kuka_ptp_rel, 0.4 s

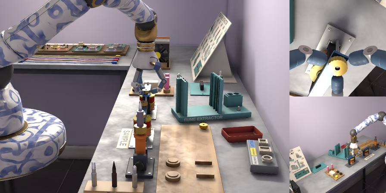R joints -5 49 59 93 -45 65 -107, 425 340 90, 0 -1 -100, -100 -3 0, 34, tips 0 -25 133, 22 12 132, -22 12 133. Torso joints 508. Camera 607 -996 525, -13 94 -31, 99 14 0

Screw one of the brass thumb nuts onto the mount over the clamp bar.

PTP_REL {A1 3.18, A2 5.08, A3 7.66, A4 -0.09, A5 -6.91, A6 4.72, A7 -39.95}
GRIP(23.2)
SET_thumb({thumb_x 0.0, thumb_y 5.0, thumb_z 0.4})
SET_index({index_x -3.4, index_y -1.4, index_z -0.2})
SET_middle({middle_x 6.2, middle_y -2.8, middle_z -0.1})
